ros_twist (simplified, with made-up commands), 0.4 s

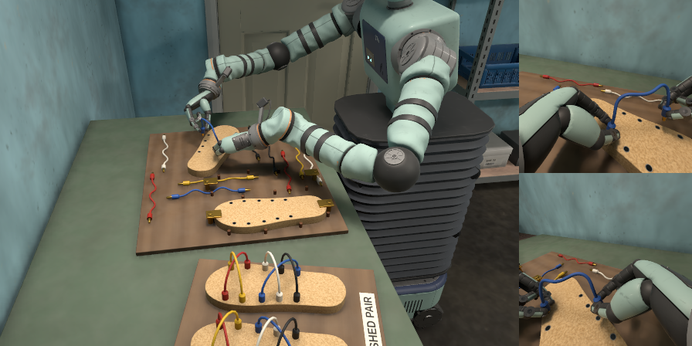R 623 91 69, -19 75 -63, 97 25 0, 1, tips 13 29 104, 14 48 105, 6 37 54. L 580 177 50, 40 -68 -62, -87 -50 -1, 1, tips 13 -30 104, 14 -48 105, 5 -38 53. Base. Camera 593 1162 632, -10 -82 -56, -99 12 0

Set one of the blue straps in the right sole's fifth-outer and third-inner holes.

right_twist: {linear: {x: -0.006, y: 0.008, z: -0.010}, angular: {x: 0.06, y: 0.02, z: 0.00}}
right_gripper: {position: 0.000}
right_thumb: {thumb_x: 0.000, thumb_y: 0.000, thumb_z: 0.000}
right_index: {index_x: 0.000, index_y: 0.000, index_z: 0.000}
right_middle: {middle_x: 0.000, middle_y: 0.000, middle_z: 0.000}
left_twist: {linear: {x: 0.000, y: 0.000, z: 0.000}, angular: {x: 0.00, y: 0.00, z: 0.00}}
left_gripper: {position: 0.000}
left_thumb: {thumb_x: 0.000, thumb_y: 0.000, thumb_z: 0.000}
left_index: {index_x: 0.000, index_y: 0.000, index_z: 0.000}
left_middle: {middle_x: 0.000, middle_y: 0.000, middle_z: 0.000}
cmd_vel: {linear: {x: 0.000, y: 0.000}, angular: {z: 0.000}}
